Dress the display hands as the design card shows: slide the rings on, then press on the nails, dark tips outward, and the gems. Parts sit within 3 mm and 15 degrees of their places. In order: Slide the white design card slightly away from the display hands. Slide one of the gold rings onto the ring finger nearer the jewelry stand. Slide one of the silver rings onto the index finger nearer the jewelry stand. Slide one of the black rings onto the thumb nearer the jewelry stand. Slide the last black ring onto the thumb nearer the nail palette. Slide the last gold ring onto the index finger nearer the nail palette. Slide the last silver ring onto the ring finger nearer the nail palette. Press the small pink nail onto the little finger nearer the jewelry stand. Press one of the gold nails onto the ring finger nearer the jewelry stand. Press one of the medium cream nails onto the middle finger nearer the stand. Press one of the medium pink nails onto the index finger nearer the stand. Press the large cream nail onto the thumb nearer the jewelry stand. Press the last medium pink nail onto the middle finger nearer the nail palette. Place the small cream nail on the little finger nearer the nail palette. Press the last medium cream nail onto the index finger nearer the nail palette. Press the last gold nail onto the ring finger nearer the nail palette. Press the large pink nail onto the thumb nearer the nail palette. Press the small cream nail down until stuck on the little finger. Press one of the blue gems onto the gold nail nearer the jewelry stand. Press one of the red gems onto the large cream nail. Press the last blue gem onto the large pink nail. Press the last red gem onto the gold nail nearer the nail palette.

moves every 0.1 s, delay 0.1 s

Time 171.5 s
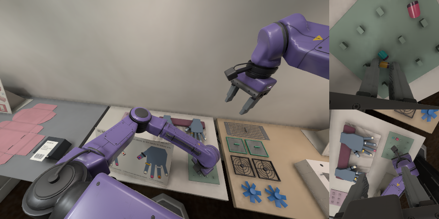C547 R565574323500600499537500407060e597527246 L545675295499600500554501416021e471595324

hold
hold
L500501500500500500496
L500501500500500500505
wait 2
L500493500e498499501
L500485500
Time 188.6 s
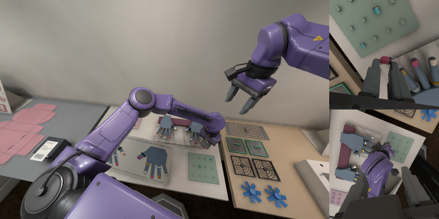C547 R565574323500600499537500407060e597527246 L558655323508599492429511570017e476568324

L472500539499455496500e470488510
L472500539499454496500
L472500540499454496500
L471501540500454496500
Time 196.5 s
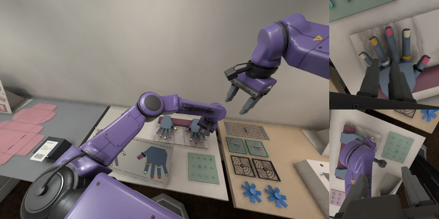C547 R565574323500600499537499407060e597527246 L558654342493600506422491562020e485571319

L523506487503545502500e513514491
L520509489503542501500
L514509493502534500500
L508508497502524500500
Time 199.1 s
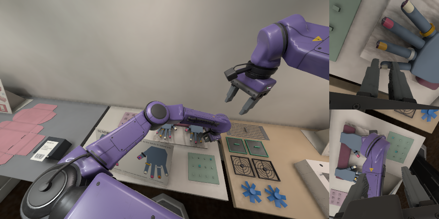C547 R565574323500600500537500407060e597527246 L565663337497599514480486597020e490579316

hold
hold
L500501499499500500497
hold
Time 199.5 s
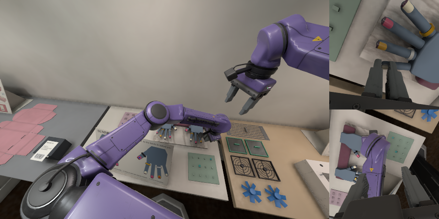C547 R565574323500600499537500407060e597527246 L565663337497599514480485597012e490579315

L499501500
L498501500
L497501500
hold
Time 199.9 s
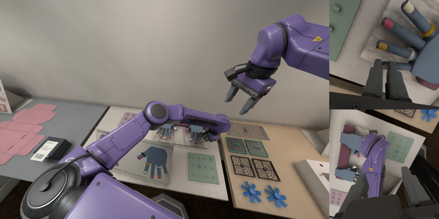C547 R565574323500600500537500407060e597527246 L565663337497599514480486597012e489579316

hold
hold
L498501500500494500500
L498501500500489500500
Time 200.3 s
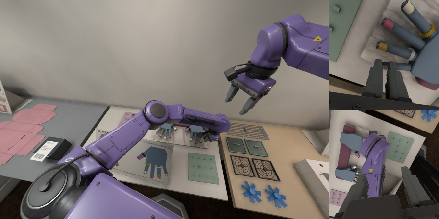C547 R565574323500600499537500407060e597527246 L565663337498599514480486597012e489578316

L498501500500484500500
L498501500500484501500e504503496
L498501500500488501500
L498502502500494501500
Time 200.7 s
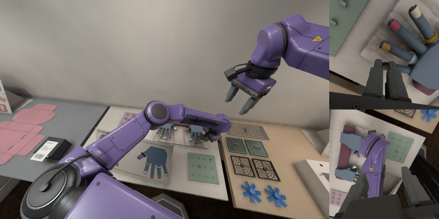C547 R565574323500600500537500407060e597527246 L565663337496599513466486593010e490578315

L498502502500500500500
L498502503500502500500
hold
hold
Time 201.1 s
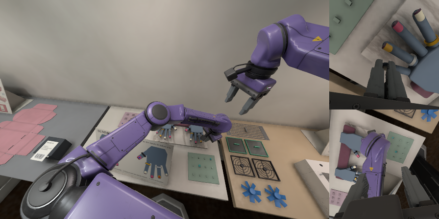C547 R565574323500600500537500407060e597527246 L565663337495599513462486592009e490579315

L499502502500500501504
hold
hold
L499502502500500500497
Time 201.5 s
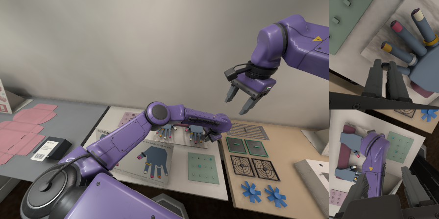C547 R565574323500600500537500407060e597527246 L565663337495599513463486592012e490579315

hold
hold
hold
L500500501
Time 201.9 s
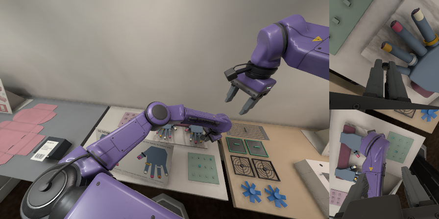C547 R565574323500600500537500407060e597527246 L565663337495599513463486592010e490579315

hold
hold
hold
hold
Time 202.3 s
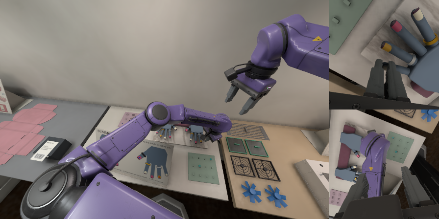C547 R565574323500600499537500407060e597527246 L565663337495599513463486592009e490579315

L500497500
L500494500499501500491
L505493501496505498500
L511495502493509497500
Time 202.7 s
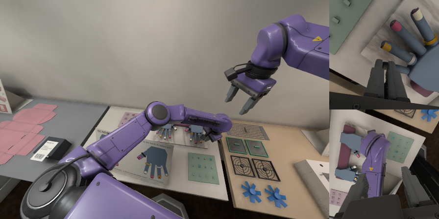C547 R565574323500600499537500407060e597527246 L565662337495599513463486592004e490578315

L515499502490513497500
L516503501490513497500
L511505501493509498500
L506506500
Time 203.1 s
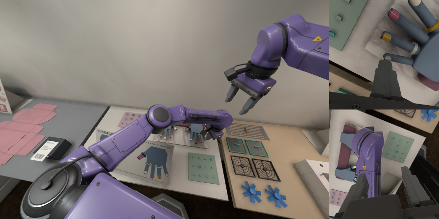C547 R565574323500600499537500407060e597527246 L569661337499600503475497597000e493582313

L501506500
L500505500
L498503500
L498501500
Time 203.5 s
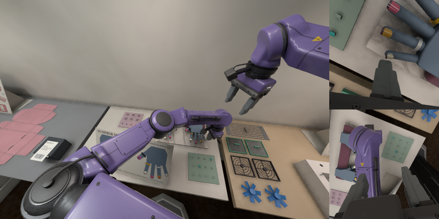C547 R565574323500600499537500407060e597527246 L570663337500600500479500598000e494585310

L497500500
L497500500
L497500499
L497500499
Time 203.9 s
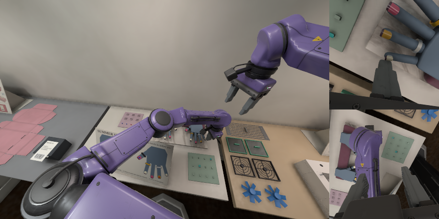C547 R565574323500600499537500407060e597527246 L570664337500600500478500598000e493585311

hold
hold
hold
hold
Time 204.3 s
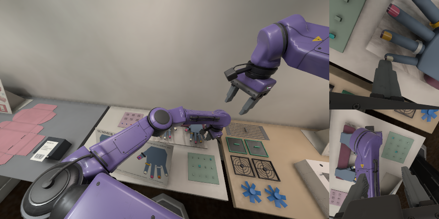C547 R565575323500600499537500407060e597527246 L569664337500600500478500598000e492584312

L500500500
L502500501
L503497501
L501493500
L493493498
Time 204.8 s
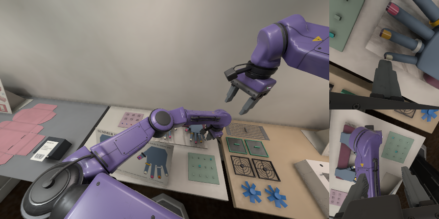C547 R565574323500600499537499407060e597527246 L570663337500600500478500598000e494585311

L486495498
L483499498
L487501498
L492503498e491503507
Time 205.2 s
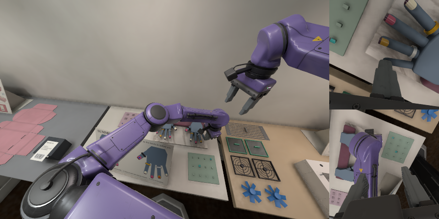C547 R565574323500600499537500407060e597527246 L566662337500600500479500598000e489581315

L497504499e496506503
L500506499e498507500
L500507500e503503498
L500507500e502503498
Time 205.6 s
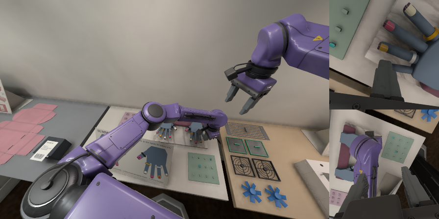C547 R565574323500600499537500407060e597527246 L565662337500600500478500598000e487581317

hold
hold
hold
hold
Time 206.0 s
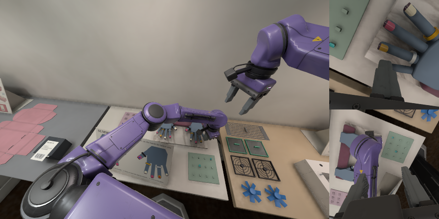C547 R565574323500600500537500407060e597527246 L565663337500600501478499598000e488582317

hold
hold
hold
hold
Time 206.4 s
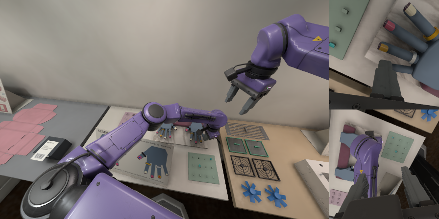C547 R565574323500600500537500407060e597527246 L565663337500600501478499598000e488582317

hold
hold
L500500500
L499494501499501500500
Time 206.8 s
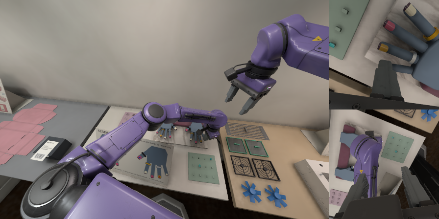C547 R565574323500600500537500407060e597527246 L565663337500600501478499598000e488582317

L494486502
L484480505500502500500
L464480509500504500500
L444485515500506500517e445479529
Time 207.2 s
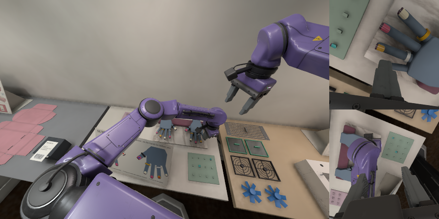C547 R565574323500600499537500407060e596527246 L561658337500600500480500598000e484578319

L430491520499507500500e433482529
L426496521499507500500e428489524
L425499521499508501500e431492517
L425500520500508501500e432495511
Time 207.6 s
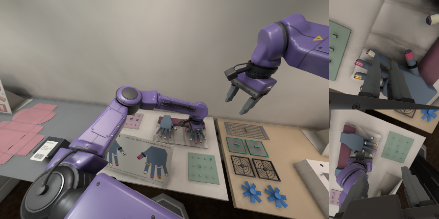C547 R565574323500600499537500407060e597527246 L539655344501600500488500599017e464571328

L425500520500508501500e433496505
L425500521500507501500e432497499
L424500521500507501500e434499494
L424501521499507501500e435501489
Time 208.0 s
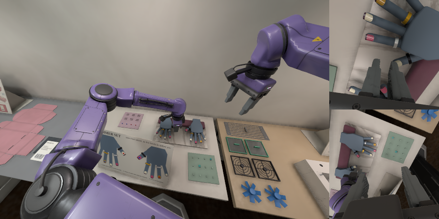C547 R565574323500600500537500407060e597527246 L513655351501600500497500600017e440570331

L424500521500508500500e439501485
L425500521500508500500e442502481
L425501521500508501500e444505477
L425500521500507501500e449507475
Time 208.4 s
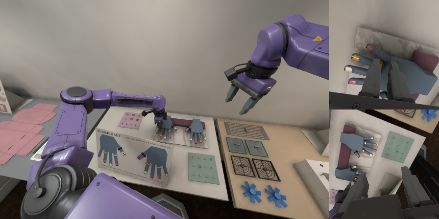C547 R565574323500600499537500407060e597527246 L488655358501600500506500600017e418570326

L425501521499507501500e453509473
L425500521500507501500
L425501521500507501500
L425501520500508501500
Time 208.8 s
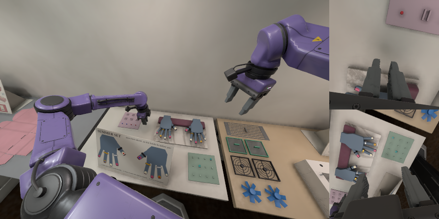C547 R565575323500600499537500407060e597527246 L462655365501600500515500599017e401573317

L426504520500508500500
L429510520500508500500
L440523516500507500500
L454534513500507501500
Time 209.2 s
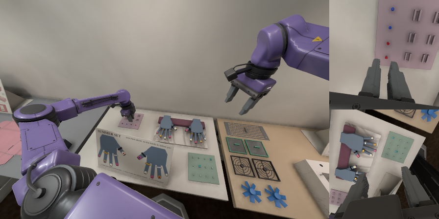C547 R565575323500600500537500407060e597527246 L436657372501600500524500597017e391575308

L473534508500506501500
L487527504
L497515501
hold
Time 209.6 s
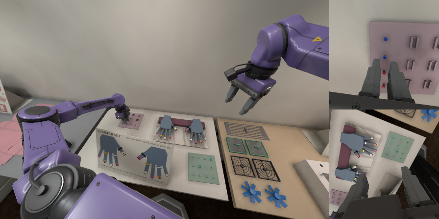C547 R565575323500600499537500407060e597527246 L427668375500600499530501595017e391577308

hold
L500500499
hold
L500501500
L500504500501501500500
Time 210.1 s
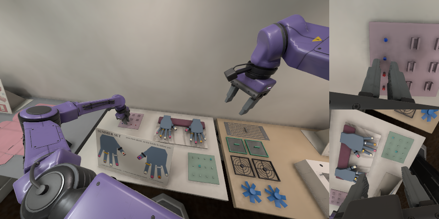C547 R565575323500600499537500407060e597527246 L427669375500600500530500595017e391577308

L500508499
L500511499
L500512499
L500510500
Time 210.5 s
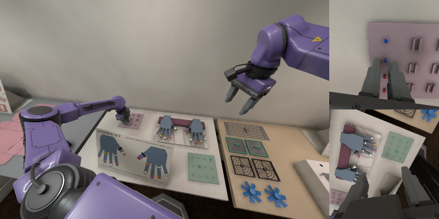C547 R565575323500600499537500407060e597527246 L427671375500600500531500595017e391578309

L500508500
hold
hold
hold
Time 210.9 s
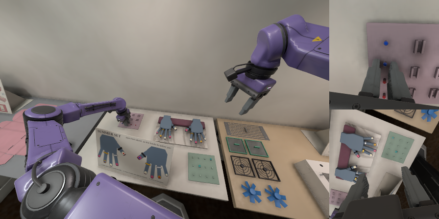C547 R565575323500600499537500407060e597527246 L427674375500600500531500595017e392578310

L500500500500500500489
hold
hold
hold
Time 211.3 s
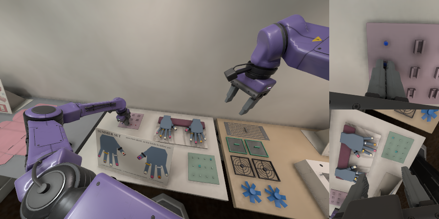C547 R565575323500600499537500407060e597527246 L427674375500600500531500595006e392578310

L500500500500500500497
L500500500500500500505
hold
hold
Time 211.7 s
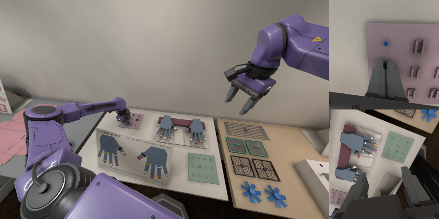C547 R565575323500600499537500407060e597527246 L427674375500600500531500595006e392578310

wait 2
L500492500
L501484500
L502475499500504500500e492498490
L505471497500510500500
L516463490500521500500
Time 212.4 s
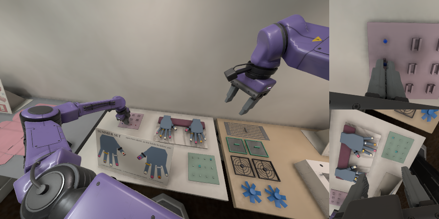C547 R565575323500600499537499407060e597527246 L427670375500600501532499595006e391577308

L531458482500530500500
L547465473500537500500
L558478467499539500500
L564491464499540500500
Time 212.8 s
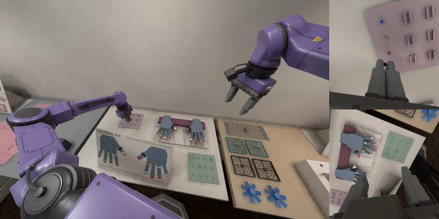C547 R565574323500600499537499407060e597527246 L436657370500600501559499581006e388576305

L565497464499539500500
L565500464500539500500e520498521
L565500464500539500500e525500524
L565500463500539499500
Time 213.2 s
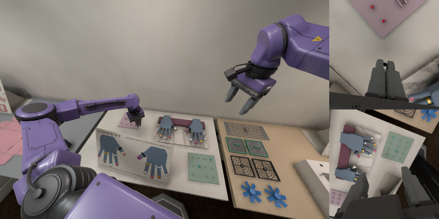C547 R565574323500600499537499407060e597527246 L457655358500600500589500545006e393574310

L565501463499539499500
L560503465499539499500
L554506469499537500500
L539509478500530500500
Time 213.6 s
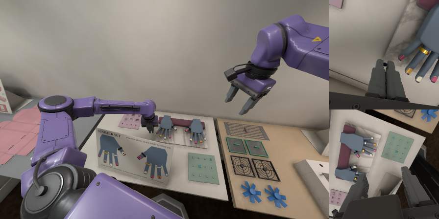C547 R565575323500600499537499407060e597527246 L480655345500600500600500499006e404574320

L525510486500521499500e519508511
L511507494500511499500e506507503
hold
hold
